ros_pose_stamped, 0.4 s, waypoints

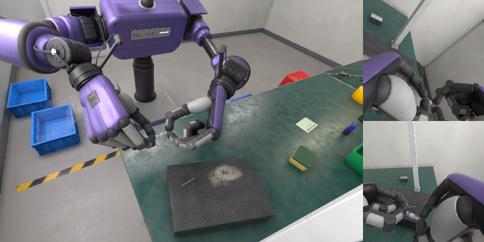R 972 -302 139, 27 58 -77, 95 -28 12, 0, tips 30 66 196, 32 95 197, 12 79 109, -18 76 97, -39 74 88. L 986 -255 154, -21 -93 -30, -95 12 29, 0, tips 29 -66 196, 32 -95 199, 12 -79 110, -18 -76 97, -39 -74 88. Camera 1315 -426 590, -59 39 -71, 47 88 9
right_pose: {position: {x: 0.9720, y: -0.3020, z: 0.1388}, orientation: {x: -0.743, y: -0.578, z: -0.300, w: 0.156}}
right_gripper: {position: 0.0000}
right_thumb: {thumb_x: 0.0304, thumb_y: 0.0665, thumb_z: 0.1959}
right_index: {index_x: 0.0319, index_y: 0.0953, index_z: 0.1971}
right_middle: {middle_x: 0.0116, middle_y: 0.0790, middle_z: 0.1095}
right_ring: {ring_x: -0.0176, ring_y: 0.0756, ring_z: 0.0973}
right_little: {little_x: -0.0392, little_y: 0.0737, little_z: 0.0882}
left_pose: {position: {x: 0.9860, y: -0.2545, z: 0.1544}, orientation: {x: 0.594, y: -0.546, z: 0.293, w: 0.512}}
left_gripper: {position: 0.0000}
left_thumb: {thumb_x: 0.0288, thumb_y: -0.0659, thumb_z: 0.1961}
left_index: {index_x: 0.0317, index_y: -0.0949, index_z: 0.1990}
left_middle: {middle_x: 0.0116, middle_y: -0.0793, middle_z: 0.1095}
left_ring: {ring_x: -0.0180, ring_y: -0.0761, ring_z: 0.0974}
left_little: {little_x: -0.0390, little_y: -0.0735, little_z: 0.0884}

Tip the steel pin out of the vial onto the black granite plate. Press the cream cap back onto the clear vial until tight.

right_pose: {position: {x: 0.9718, y: -0.3017, z: 0.1387}, orientation: {x: -0.743, y: -0.578, z: -0.300, w: 0.156}}
right_thumb: {thumb_x: 0.0314, thumb_y: 0.0744, thumb_z: 0.1929}
right_index: {index_x: 0.0339, index_y: 0.0863, index_z: 0.1921}
right_middle: {middle_x: 0.0116, middle_y: 0.0790, middle_z: 0.1097}
right_ring: {ring_x: -0.0177, ring_y: 0.0758, ring_z: 0.0967}
right_little: {little_x: -0.0386, little_y: 0.0738, little_z: 0.0887}
left_pose: {position: {x: 0.9844, y: -0.2600, z: 0.1524}, orientation: {x: 0.595, y: -0.546, z: 0.294, w: 0.512}}
left_gripper: {position: 0.0002}
left_thumb: {thumb_x: 0.0298, thumb_y: -0.0739, thumb_z: 0.1921}
left_index: {index_x: 0.0336, index_y: -0.0860, index_z: 0.1937}
left_middle: {middle_x: 0.0116, middle_y: -0.0793, middle_z: 0.1098}
left_ring: {ring_x: -0.0184, ring_y: -0.0764, ring_z: 0.0966}
left_little: {little_x: -0.0380, little_y: -0.0735, little_z: 0.0892}
